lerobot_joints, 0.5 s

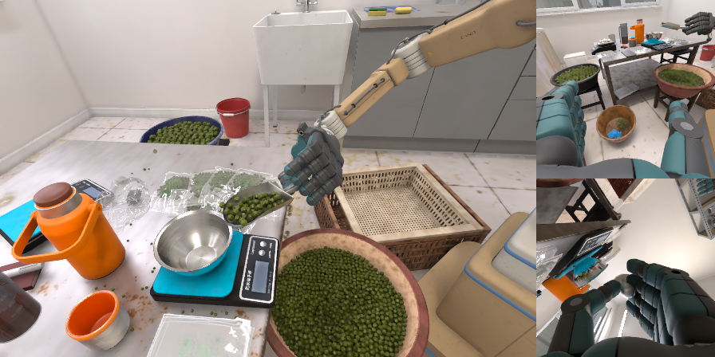R joints -19 60 95 1 37 -3, 495 -450 731, 87 49 -2, -39 71 58, 8, tips 0 -22 179, 43 12 182, 14 12 183, -14 12 183, -43 12 182. L joints 27 44 54 117 -79 -9, 625 355 680, 42 -86 -28, -91 -42 -8, 156, tips 0 97 180, 43 -93 183, 14 -93 183, -14 -93 183, -43 -93 183. Torso joints 304. Camera 788 -114 1096, -43 -66 -61, -81 58 -6
{"right_j1.pos": -19.5, "right_j2.pos": 59.8, "right_j3.pos": 95.1, "right_j4.pos": 1.4, "right_j5.pos": 37.1, "right_j6.pos": -2.8, "right_grip.pos": 5, "right_thumb_x.pos": 0.0, "right_thumb_y.pos": -21.7, "right_thumb_z.pos": 178.8, "right_index_x.pos": 42.7, "right_index_y.pos": 12.2, "right_index_z.pos": 182.5, "right_middle_x.pos": 14.2, "right_middle_y.pos": 12.3, "right_middle_z.pos": 182.5, "right_ring_x.pos": -14.2, "right_ring_y.pos": 12.3, "right_ring_z.pos": 182.5, "right_little_x.pos": -42.7, "right_little_y.pos": 12.2, "right_little_z.pos": 182.5, "left_j1.pos": 27.4, "left_j2.pos": 44.2, "left_j3.pos": 54.4, "left_j4.pos": 117.0, "left_j5.pos": -78.8, "left_j6.pos": -8.7, "left_grip.pos": 100, "left_thumb_x.pos": 0.0, "left_thumb_y.pos": 96.6, "left_thumb_z.pos": 180.2, "left_index_x.pos": 42.7, "left_index_y.pos": -93.4, "left_index_z.pos": 183.4, "left_middle_x.pos": 14.2, "left_middle_y.pos": -93.4, "left_middle_z.pos": 183.4, "left_ring_x.pos": -14.2, "left_ring_y.pos": -93.4, "left_ring_z.pos": 183.4, "left_little_x.pos": -42.7, "left_little_y.pos": -93.4, "left_little_z.pos": 183.4, "t1.pos": 303.6}

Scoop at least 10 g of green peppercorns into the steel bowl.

{"right_j1.pos": -12.1, "right_j2.pos": 72.4, "right_j3.pos": 83.8, "right_j4.pos": -8.7, "right_j5.pos": 44.2, "right_j6.pos": 22.5, "right_grip.pos": 0, "right_thumb_x.pos": 0.0, "right_thumb_y.pos": -0.9, "right_thumb_z.pos": 170.0, "right_index_x.pos": 42.7, "right_index_y.pos": 3.3, "right_index_z.pos": 178.7, "right_middle_x.pos": 14.2, "right_middle_y.pos": 2.4, "right_middle_z.pos": 177.7, "right_ring_x.pos": -14.2, "right_ring_y.pos": 0.4, "right_ring_z.pos": 176.7, "right_little_x.pos": -42.7, "right_little_y.pos": 3.3, "right_little_z.pos": 178.7, "left_j1.pos": 27.3, "left_j2.pos": 44.2, "left_j3.pos": 54.5, "left_j4.pos": 117.0, "left_j5.pos": -78.7, "left_j6.pos": -8.7, "left_grip.pos": 100, "left_thumb_x.pos": 0.0, "left_thumb_y.pos": 96.6, "left_thumb_z.pos": 180.2, "left_index_x.pos": 42.7, "left_index_y.pos": -93.4, "left_index_z.pos": 183.4, "left_middle_x.pos": 14.2, "left_middle_y.pos": -93.4, "left_middle_z.pos": 183.4, "left_ring_x.pos": -14.2, "left_ring_y.pos": -93.4, "left_ring_z.pos": 183.4, "left_little_x.pos": -42.7, "left_little_y.pos": -93.4, "left_little_z.pos": 183.4, "t1.pos": 303.6}
